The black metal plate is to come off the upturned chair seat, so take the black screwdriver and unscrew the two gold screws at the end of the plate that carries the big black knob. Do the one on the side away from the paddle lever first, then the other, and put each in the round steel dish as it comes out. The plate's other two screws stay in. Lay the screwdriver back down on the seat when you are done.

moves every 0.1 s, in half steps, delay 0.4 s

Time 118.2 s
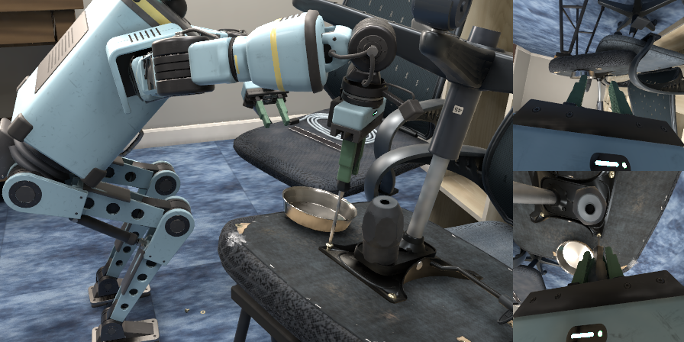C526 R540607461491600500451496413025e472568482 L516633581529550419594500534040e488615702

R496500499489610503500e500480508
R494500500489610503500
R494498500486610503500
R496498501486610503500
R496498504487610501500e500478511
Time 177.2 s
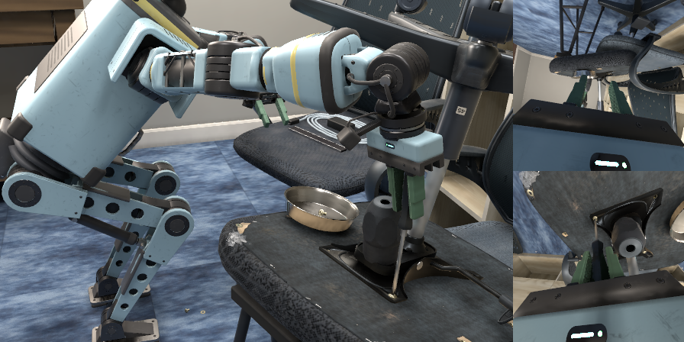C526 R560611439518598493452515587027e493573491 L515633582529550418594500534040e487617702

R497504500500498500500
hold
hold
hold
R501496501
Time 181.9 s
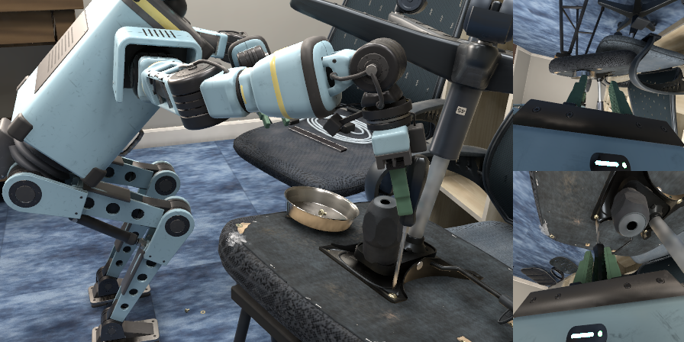C526 R558608436525595479525514596022e479580481 L516633581529550419594500534040e487617702

R458478497503498500500
R446468505508496503500
R442460512511492506500
R453464518511490506500
R469474520511492503500
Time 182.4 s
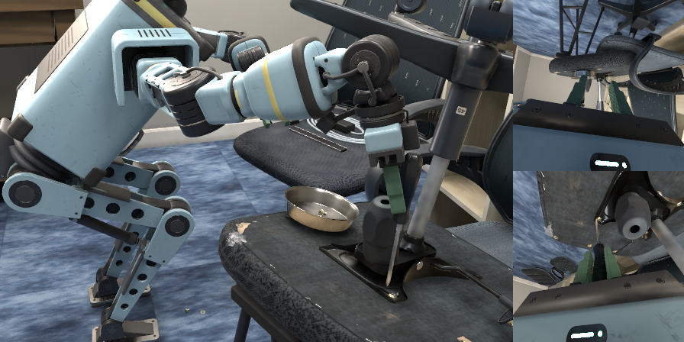C526 R553606435525595480524514596022e477586479 L516633581529550419594500534040e487617702

R477478520511494503500
R479478521511494503500
R480476522510492502500e482474496
R481480521508492500500e472476494
R479484524511494497500e466482491
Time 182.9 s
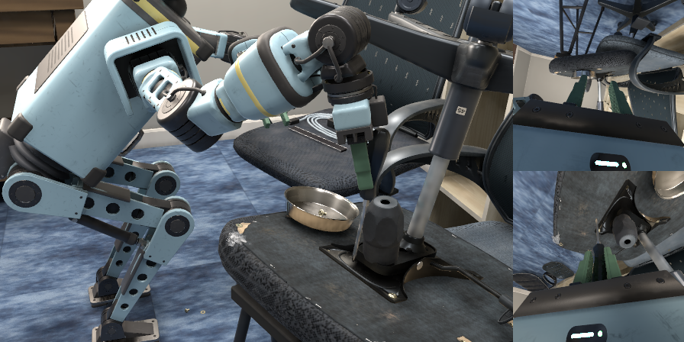C526 R542597439524597491518504598022e475587479 L516633581529550419594500534040e487617702

R481488530513492496500e468494493
R486492531510492496500e475496491
R487492530510492496500e472498494
R486490528510494496500e472492494
R488492537510492490500e458492491
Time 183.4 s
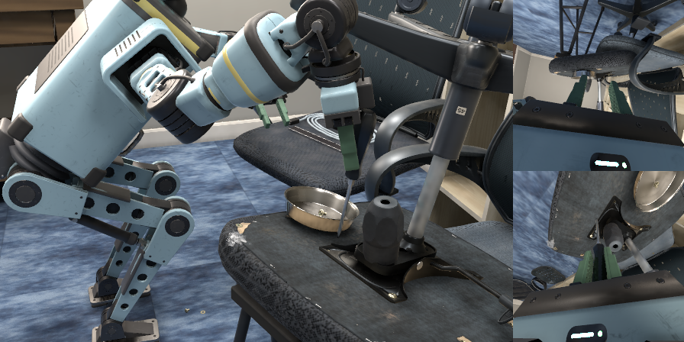C526 R537592445524597502511495599022e469583477 L516633581529550419594500534040e487617702

R490498547511490483500e434494490
R488502554513490482500e425494492
R488502562514490480500
R488504579517488472500
R485506593520486466500
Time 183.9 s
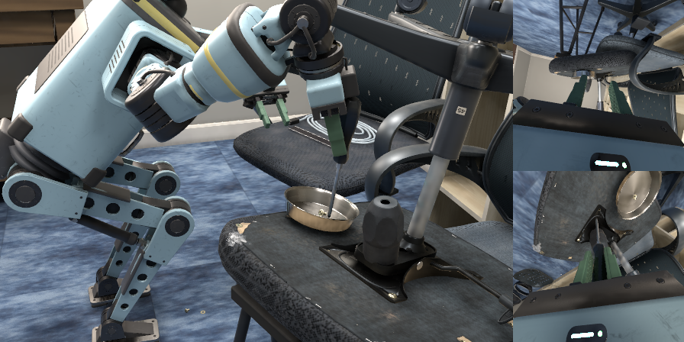C526 R534590454530595512503487599022e458582475 L516633581529550419594500534040e487617702

R484506600520484463500
R485506602519484465500
R488512602516484470500
R491520599512484477500
R496528599506482486500e479532504
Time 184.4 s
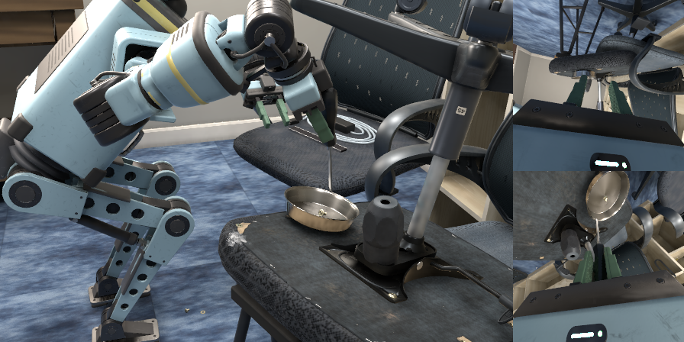C526 R531592472548584527490475596022e440585474 L516633581529550419594500534040e487617702

R498536600503478494500e497524500
R499544602500476503500e511506497
R499546599499474507500e526498495
R498548600497472511500e535498490
R493548599497470511500
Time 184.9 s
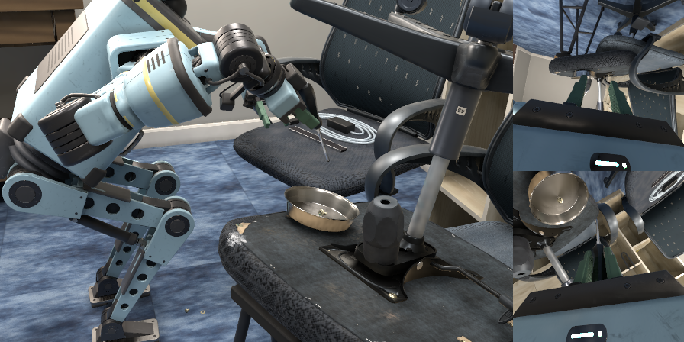C526 R528597499560566544469468590022e426595476 L516633581529550419594500534040e487617702

R489548600498468513500
R489546600500468514500
R489546600501468516500
R488544596501470513500e578500499
R486540589501472510500
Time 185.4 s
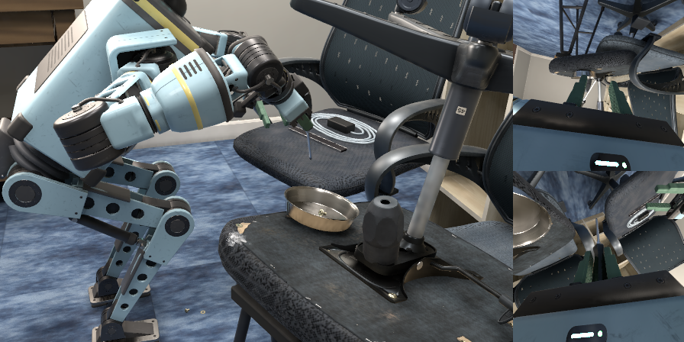C526 R527611529540571558448466578022e437595474 L516633581529550419594500534040e487616702

R487532578503476506500
R488524562501482501500
R488516545501488499500
R491510528
R496504516501498499500
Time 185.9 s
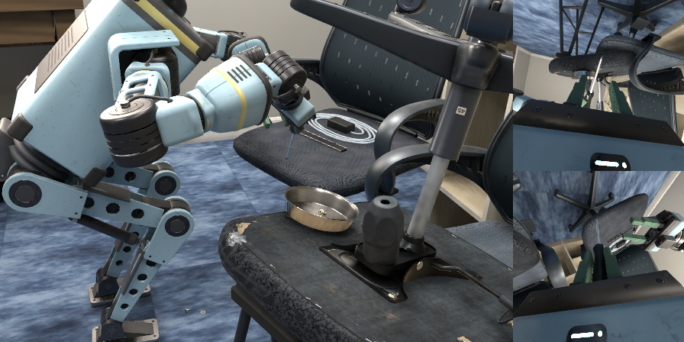C526 R524623556514574566432458561022e456594474 L516634581529550419594500534040e487617702

R496502507499498499500
R499500501
hold
hold
L504508487
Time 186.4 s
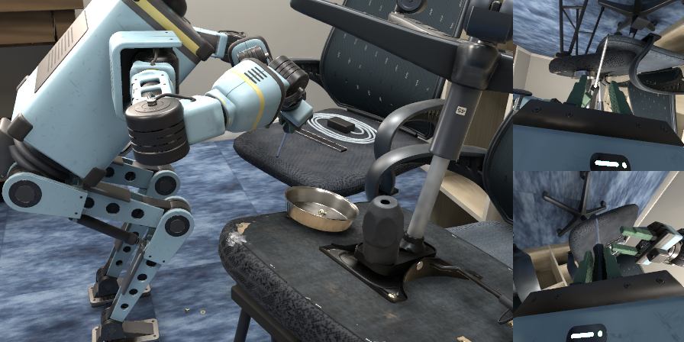C526 R522626565509573568428458555022e461593475 L516633581529550419594500534040e487617702

L509516475
L514524461
L519530453
L516528456
L512518469
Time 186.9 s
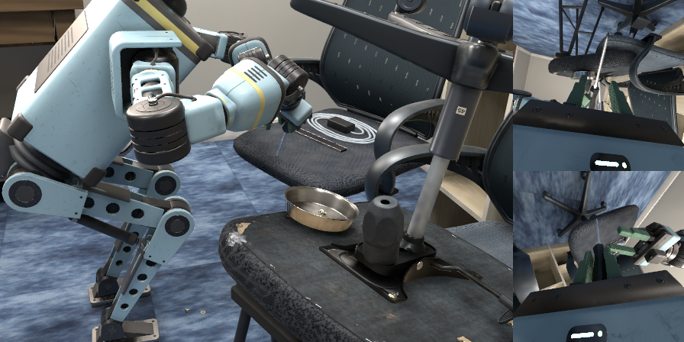C526 R522626565509574567427459555022e461593475 L517635578529550419594500534040e488618699

L507510485
hold
L500500500
hold
L500500500500500500460
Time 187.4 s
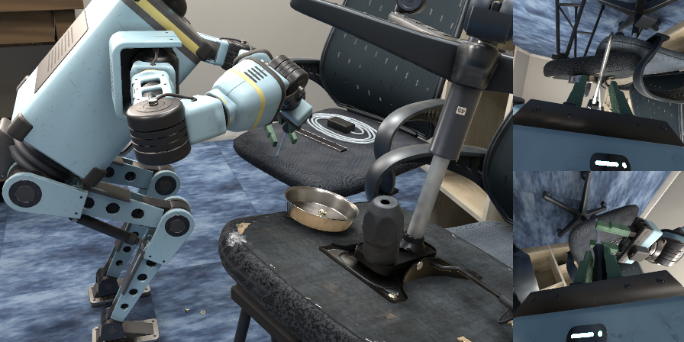C526 R522626565509574567427459555022e461593475 L520641569529550419594500534040e489621690

hold
hold
hold
hold
hold
hold
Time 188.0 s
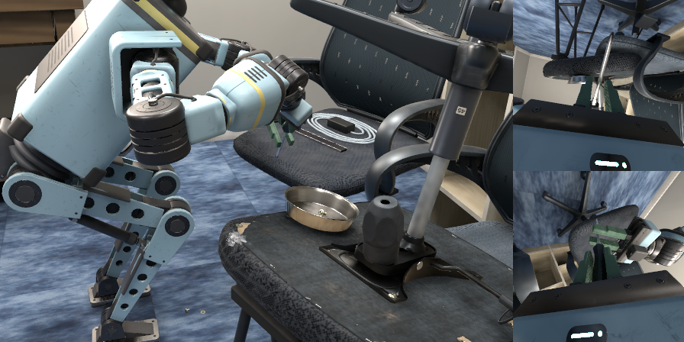C526 R522626565509574567427459555022e461593475 L520641569529550419594500534007e489621690

hold
R500500500500500500526
hold
hold
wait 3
R501498499
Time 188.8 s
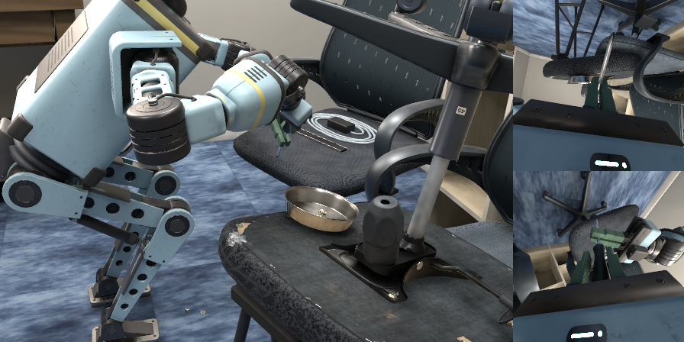C526 R522626565509574567427459555036e461593475 L520641569529550419594500534004e489621690

R501492496
R504488499500494500500
R508484506496482499500
R511484511493476499500
R511486511493476499500
R507492507494482500500
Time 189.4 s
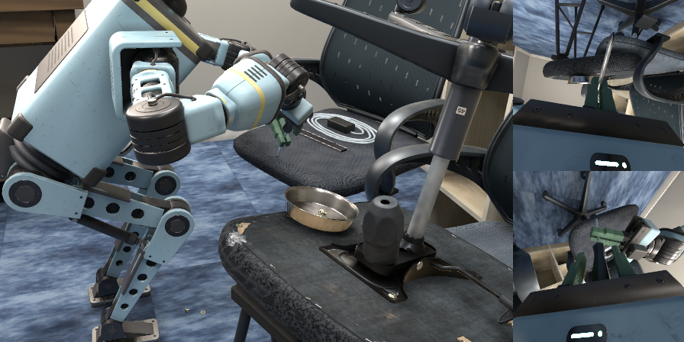C526 R522625564509573567427459555048e461593475 L520641569529550419594500534004e489621690

hold
R501500501500498500500
R500500500
hold
R500500500499502501500
